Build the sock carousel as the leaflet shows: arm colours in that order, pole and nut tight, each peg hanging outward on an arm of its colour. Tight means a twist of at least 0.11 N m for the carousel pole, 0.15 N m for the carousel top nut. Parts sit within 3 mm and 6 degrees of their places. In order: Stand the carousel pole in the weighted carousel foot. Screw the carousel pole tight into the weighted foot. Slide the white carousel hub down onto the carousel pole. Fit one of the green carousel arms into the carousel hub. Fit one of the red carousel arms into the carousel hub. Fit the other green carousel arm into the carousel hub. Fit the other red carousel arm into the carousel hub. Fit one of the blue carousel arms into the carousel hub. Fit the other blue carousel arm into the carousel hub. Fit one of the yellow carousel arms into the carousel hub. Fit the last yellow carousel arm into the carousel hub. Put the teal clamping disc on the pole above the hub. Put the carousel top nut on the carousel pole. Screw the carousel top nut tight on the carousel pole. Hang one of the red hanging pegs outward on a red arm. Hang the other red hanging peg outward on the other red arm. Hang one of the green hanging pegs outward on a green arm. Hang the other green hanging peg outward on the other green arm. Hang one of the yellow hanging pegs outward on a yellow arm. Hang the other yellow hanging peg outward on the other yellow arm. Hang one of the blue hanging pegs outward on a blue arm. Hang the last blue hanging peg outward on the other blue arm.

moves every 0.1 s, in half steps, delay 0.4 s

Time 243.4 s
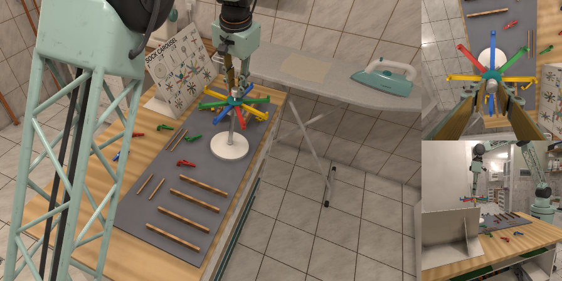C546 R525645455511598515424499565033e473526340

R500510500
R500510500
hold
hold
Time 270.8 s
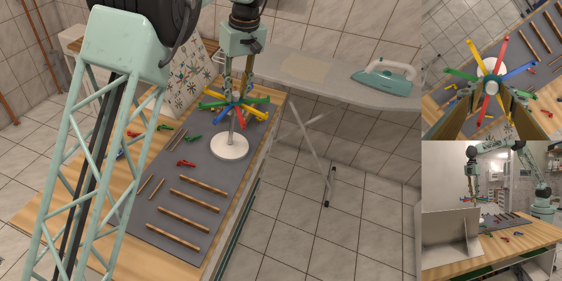C546 R526651456500600500409500458043e480536351

R500500500500420500500
R500500500500422500500
R500500500500422500500
R500500500500422500500
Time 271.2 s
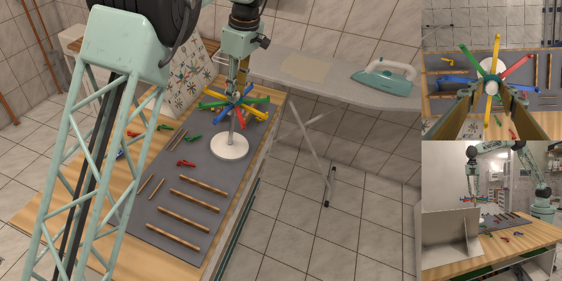C546 R526651456500600500450500413043e480536351

R500500500500420500500
R500500500500422500500
R500500500500422500500
R500500500500422500500
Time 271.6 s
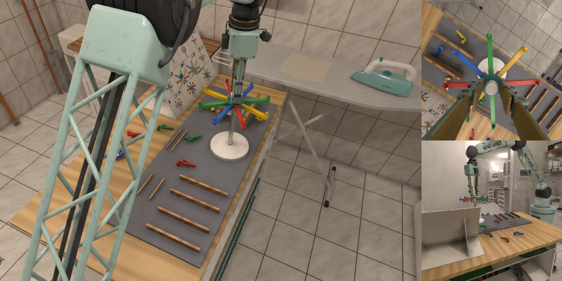C546 R526651456500600500509500400043e480536351

R500500500500422500500
R500500500500420500500
R500500500500420500500
R500500500500422500500
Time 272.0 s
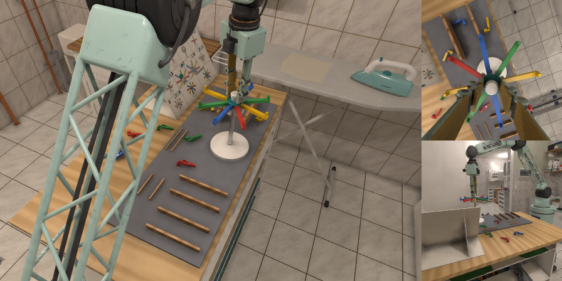C546 R526651456500600500564500423043e480536351

R500500500500422500500
R500500500500422500500
R500500500500422500500
R500500500500420500500
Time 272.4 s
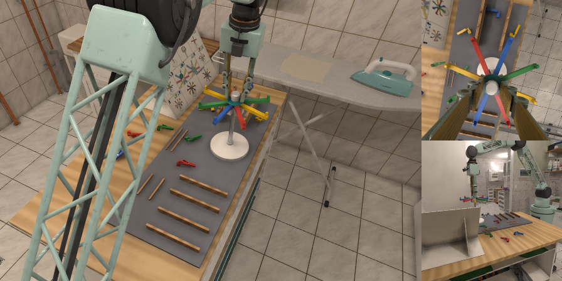C546 R526651456500600500597500474043e480536351

R500500500500420500500
R500500500500422500500
R500500500500422500500
R500500500500422500500
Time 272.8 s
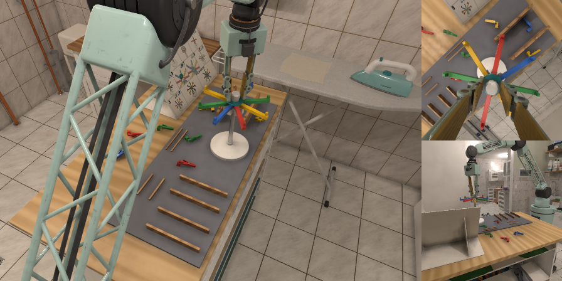C546 R526651456500600500594500534043e480536351

R500500500500420500500
R500500500500420500500
R500500500500422500500
R500500500500422500500
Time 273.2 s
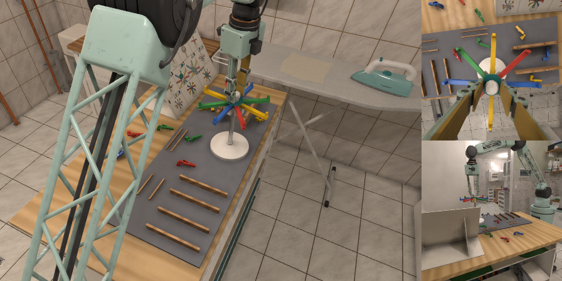C546 R526651456500600500558500582043e480536352

R500500500500422500500
R500500500502422501500
R500500500502422501500
R501500498500422500500
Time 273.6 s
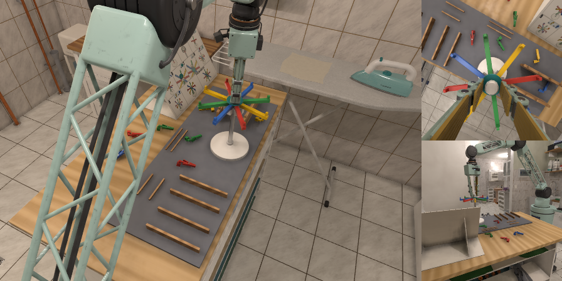C546 R526651456500600499501501600043e480536352

R500500500500430500500
R500500500500460500500
hold
hold
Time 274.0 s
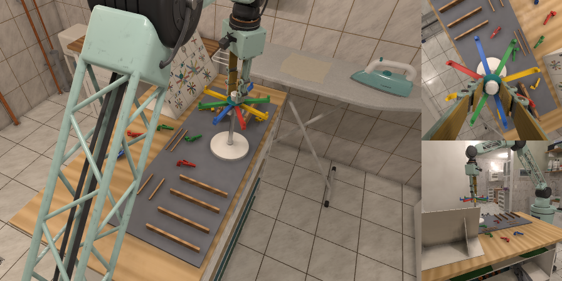C546 R526651456499600500450500587043e480536352

R500500500500502500485
hold
hold
hold
hold
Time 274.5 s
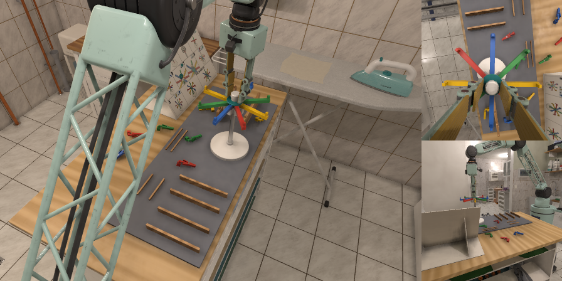C546 R526651456500600500425500566043e480536352

R500500500500524500500
R500500500500558500494
R500500500500576500500
R500500500500578500500
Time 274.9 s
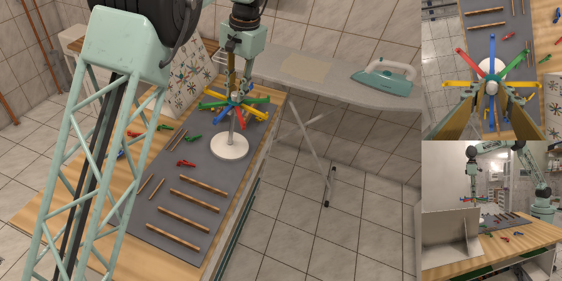C546 R526651456500600500425500566033e480536352

R500500500500578500500
R500500500500580500500
R500500500500580500500
R500500500500578500500
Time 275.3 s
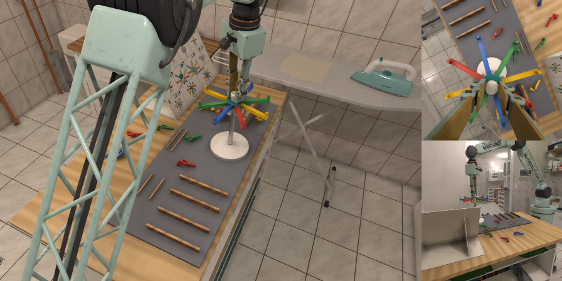C546 R526651456500600500453500588032e480536352

R500500500500578500500
R500500500500580500500
R500500500498580499500
R500500500498578499500
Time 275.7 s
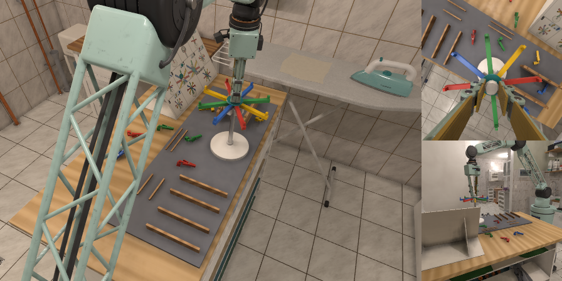C546 R526651456499600500512500599032e480536351

R500500500500578500500
R500500500500580500500
R500500500500580500500
R500500500500578500500
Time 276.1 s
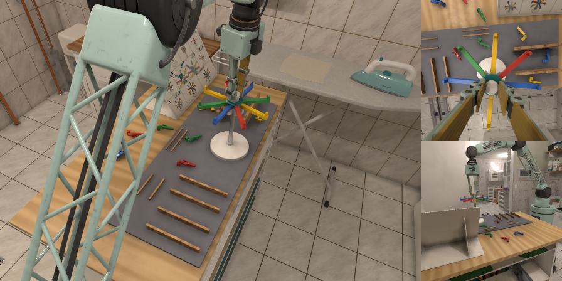C546 R526651456500600500567500574032e480536351

R500500500500578500500
R500500500500580500500
R500500500500580500500
R500500500500580500500
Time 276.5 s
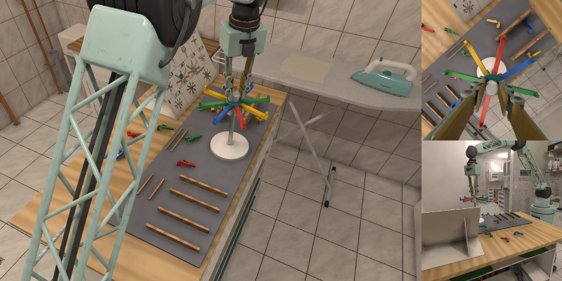C546 R526651456500600500595500530032e480536351

R500500500500578500500
R500500500500578500500
R500500500500578500500
R500500500500580500500
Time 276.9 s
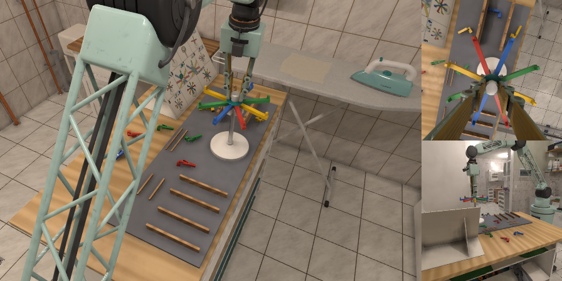C546 R526651456500600500593500463032e480536351

R500500500500580500500
R500500500500578500500
R500500500499578502500
R500500500500578500500
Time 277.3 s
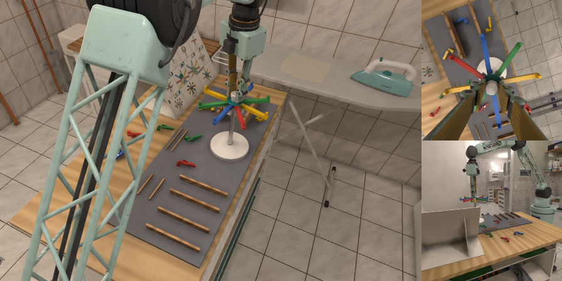C546 R526651456500600500555500416032e480536351

R500500500500580500500
R500500500500580500500
R500500500500580500500
R500500500500578500500
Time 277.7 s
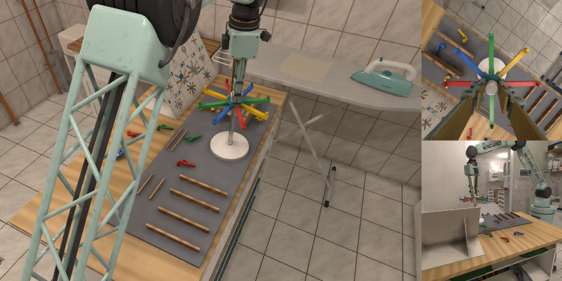C546 R526651456500600500505500400032e480536351

R500500500500578500500
R500500500499578502500
R500500500500580500500
R500500500500580500500
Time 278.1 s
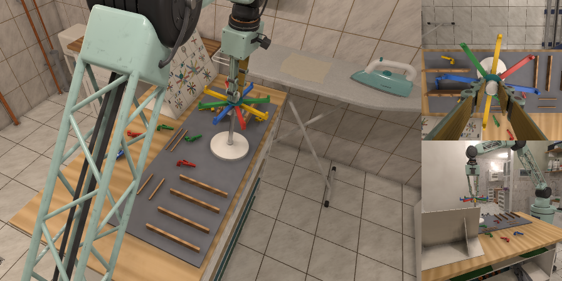C546 R526651456500600500440500420032e480536351

R500500500500578500500
R500500500499574502500
R500500500500548500500
R500500500500518500500
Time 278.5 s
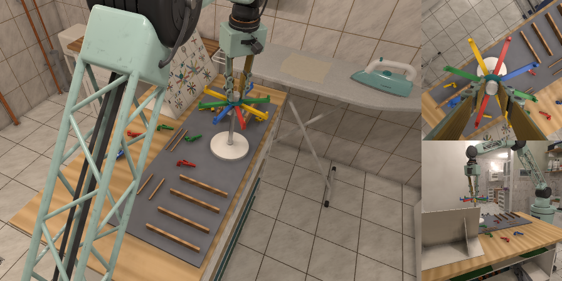C546 R526651456500600500405500469032e480536351

hold
hold
R500500500500500500515
R500500500500500500510
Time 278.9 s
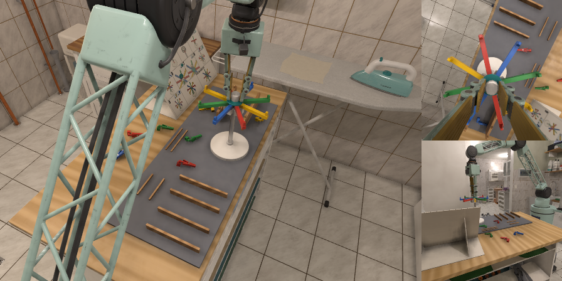C546 R526651456500600500402500519032e480536351

hold
hold
R500500500500496500500
R500500500500470500500
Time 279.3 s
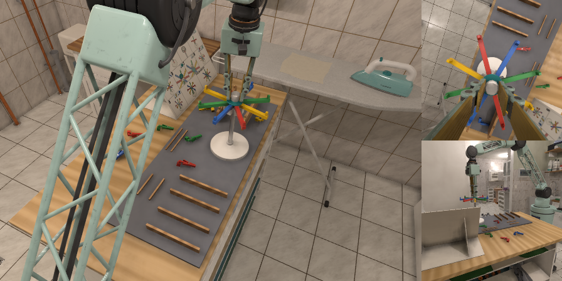C546 R526651456500600500402500521032e480536351

R500500500500438500500
R500500500500422500500
R500500500500422500500
R500500500500422500500
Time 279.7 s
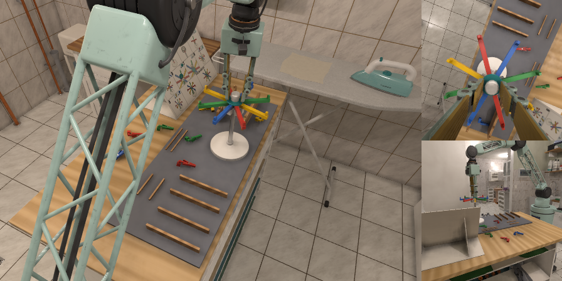C546 R526651456500600500402500519043e480536351

R500500500500422500500
R500500500500422500500
R500500500500422500500
R500500500500422500500
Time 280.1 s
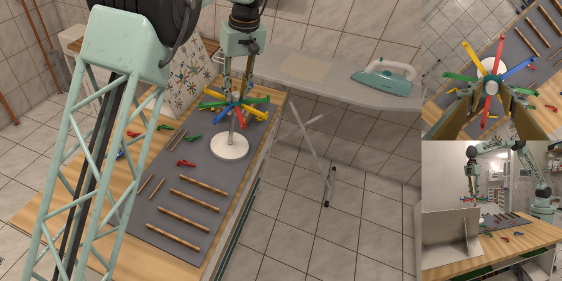C546 R526651456500600500406500467043e480536351

R500500500500422500500
R500500500500422500500
R500500500500422500500
R500500500500422500500
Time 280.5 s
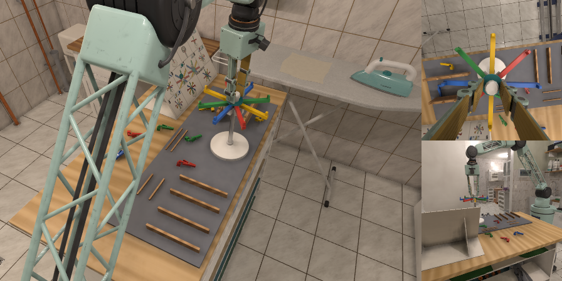C546 R526651456500600500441500419043e480536351

R500500500500422500500
R500500500500422500500
R500500500500424500500
R500500500500424500500
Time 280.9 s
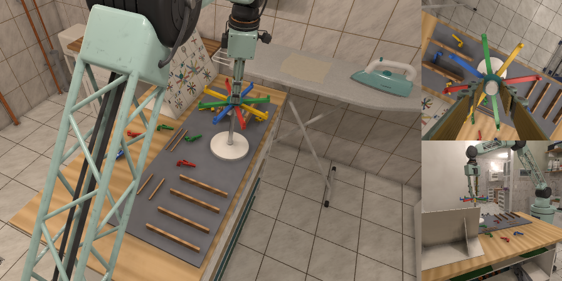C546 R526651456500600500497500400043e480536351

R500500500500422500500
R500500500500420500500
R500500500500422500500
R500500500500424500500
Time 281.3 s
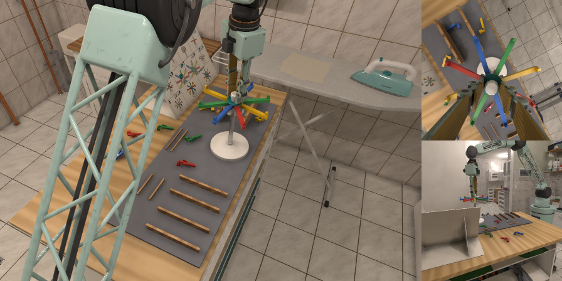C546 R526651456500600500548500412043e480536351

R500500500500422500500
R500500500500422500500
R500500500500422500500
R500500500500442500500
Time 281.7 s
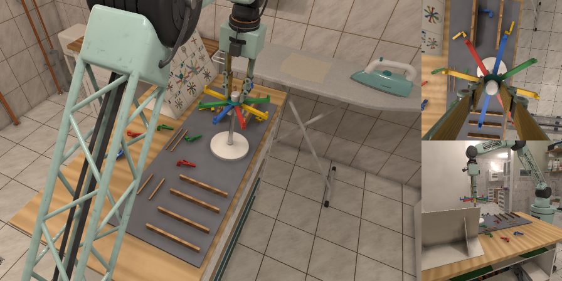C546 R526651456500600500592500462043e480536351

hold
R500500500500496500500
hold
R500500500500500500486
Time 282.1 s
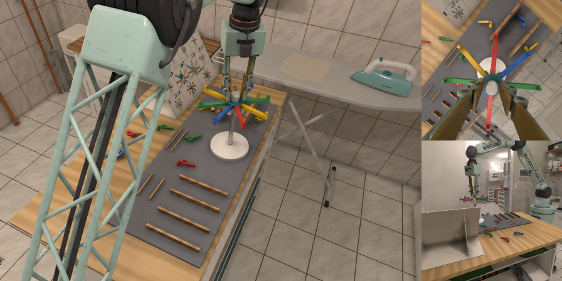C546 R526651456500600500598500521043e480536351

hold
hold
hold
R500500500500502500500
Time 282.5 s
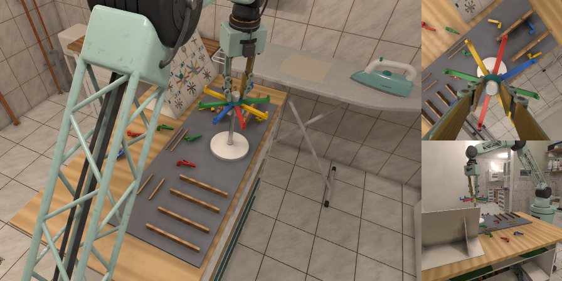C546 R526651456499600500595500532043e480536352

R500500500500522500500
R500500500500554500494
R500500500500574500500
R500500500498578499500
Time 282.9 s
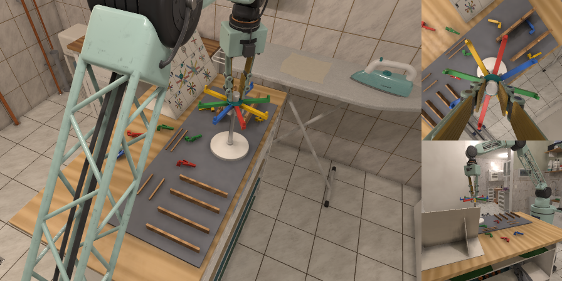C546 R526651456499600500595501532032e480536352

R500500500498578499500
R500500500500578500500
R501500498500580500500
R500500500500580500500
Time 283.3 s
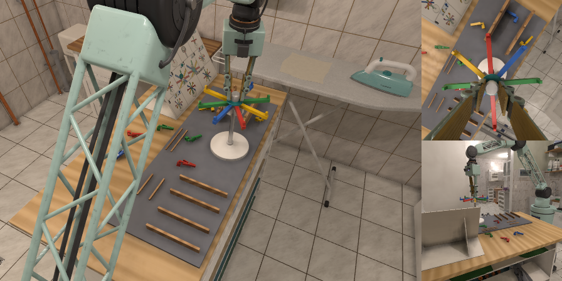C546 R526651456500600500599500490032e480536351

R500500500498578499500
R500500500498578499500
R500500500500578500500
R500500500500578500500
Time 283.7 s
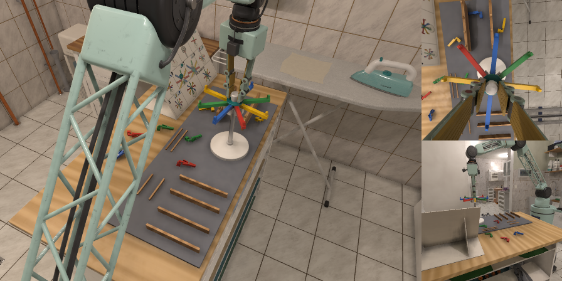C546 R526651456500600500581500441032e480536351

R500500500500578500500
R500500500500580500500
R500500500500580500500
R500500500499578502500
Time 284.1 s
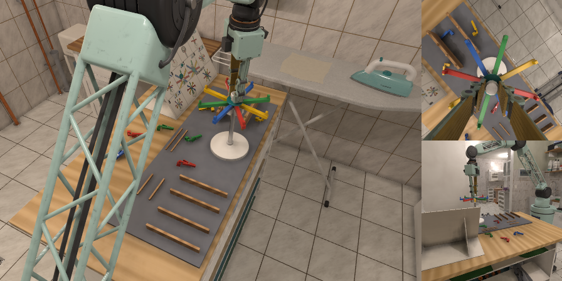C546 R526651456500600500525500403032e480536351

R500500500499578502500
R500500500500580500500
R500500500500580500500
R500500500500580500500
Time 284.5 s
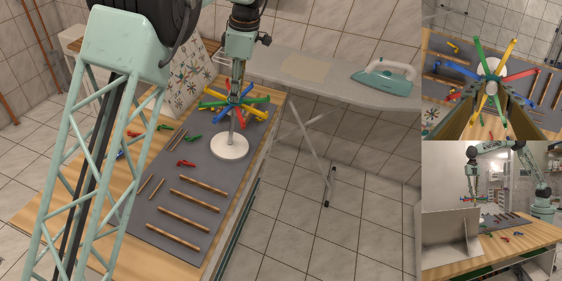C546 R526651456500600500465500406032e480536351

R500500500500564500500
R500500500500538500500
R500500500500520500500
R500500500500512500500
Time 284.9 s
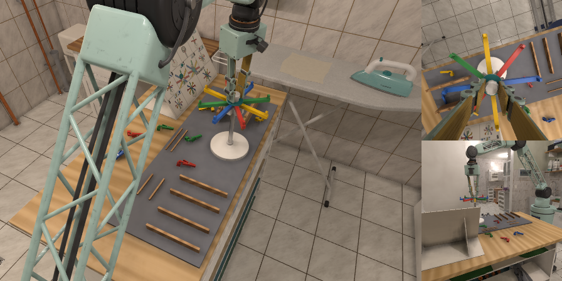C546 R526651456500600500419500442033e480536351

R500500500500508500500
hold
hold
R500500500500502500514
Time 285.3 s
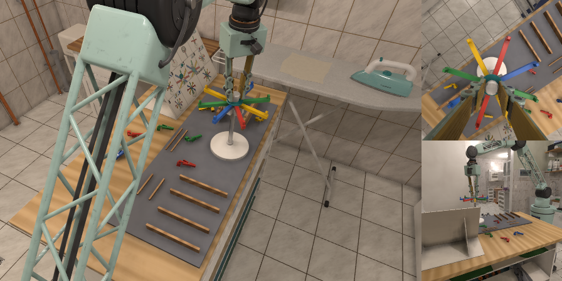C546 R526651456500600500406500465033e480536351

R500500500500502500510
hold
hold
hold
hold
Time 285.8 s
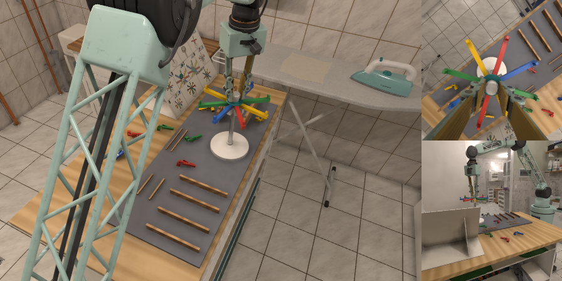C546 R526651456500600500406500466033e480536351

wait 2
R500466500
R498436499
R488440493498496496500
R475470490493492489500
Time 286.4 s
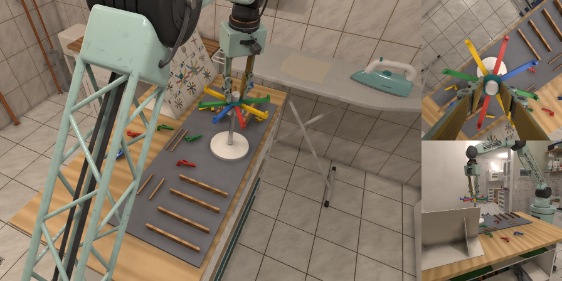C546 R526651456500600500405500467043e480536351

R442480480484482478500
R414474467480472467500
R401482461478468460500
R407500461476466459500
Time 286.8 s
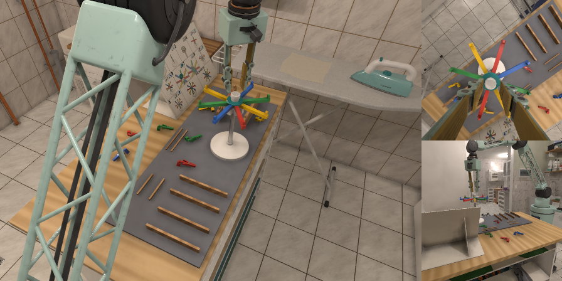C546 R524641455502600500406502466043e478534349

R407524463472464461500
R407542463469464461500
R410566466467462461500
R410586466463460463500
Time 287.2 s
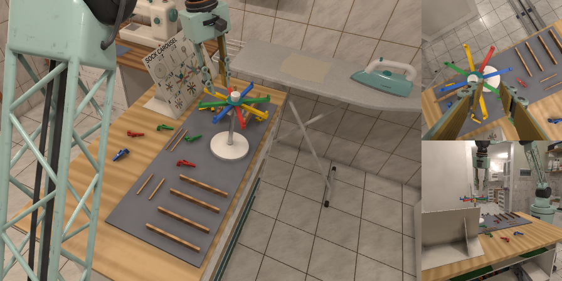C546 R507637448527596490417517446043e461527345

R413600466461458465500
R419610470463460466500
R426612471465460470500
R436610475467464474500
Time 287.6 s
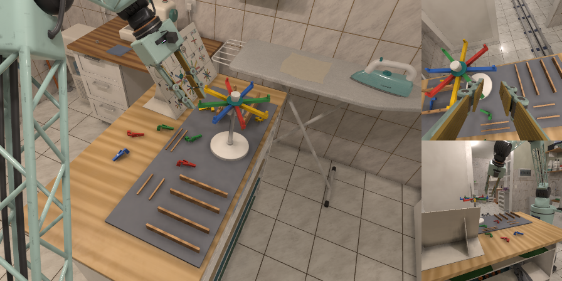C546 R488648440556581483443524421043e441526347

R446604478473468479500
R463600486481478488500
R479598491489488494500
R492606497
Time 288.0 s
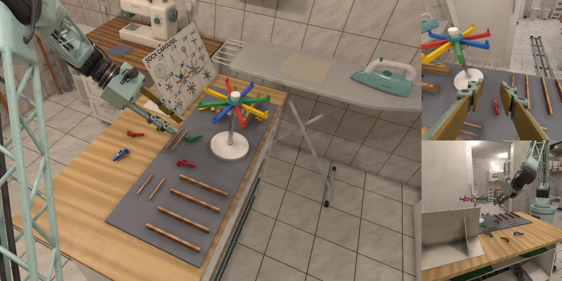C546 R471672433580559486476511404043e421537360

R497604498
R500580500499500504500
R500548500
R498520499
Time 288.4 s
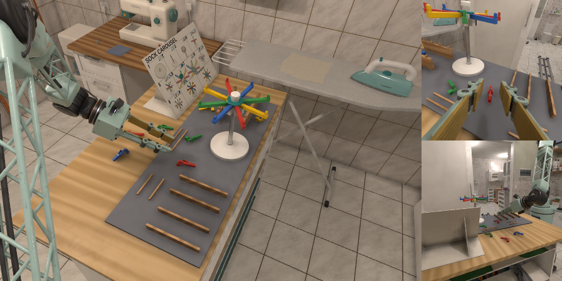C546 R464694431587548492491500400043e407552373

hold
R500498500
hold
hold
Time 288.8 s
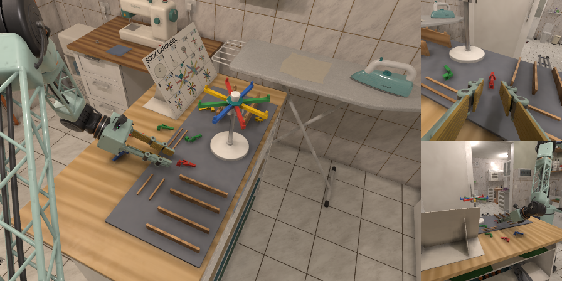C546 R464708430587548491490500400043e404564383

R518510499
R535520497
R538522497
R528516496
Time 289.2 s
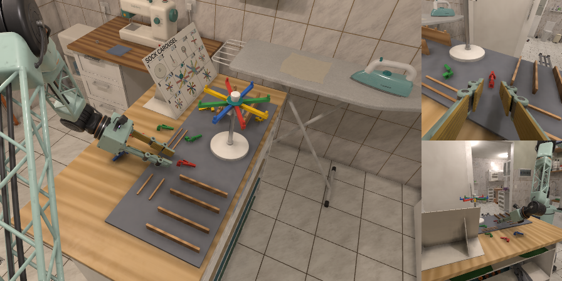C546 R464709430586549492491500400043e405564382

R514508498
R506504499
hold
hold
